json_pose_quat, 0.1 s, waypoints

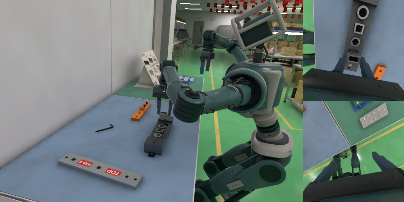R 317 -178 227, 0 0 -100, 0 -100 0, 110. L 352 292 94, 0 1 -100, 96 27 0, 39. Base. Camera -30 1109 458, 46 -83 -33, -86 -50 5
{"right": {"position": [0.317, -0.178, 0.227], "rotation": [0.000, -1.000, 0.000, 0.000], "gripper": 0.110}, "left": {"position": [0.352, 0.292, 0.094], "rotation": [0.001, -0.604, -0.797, -0.003], "gripper": 0.039}, "base": [0.000, 0.000, 0.000]}

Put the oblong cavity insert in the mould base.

{"left": {"position": [0.351, 0.286, 0.067], "rotation": [0.000, -0.604, -0.797, -0.002], "gripper": 0.029}}
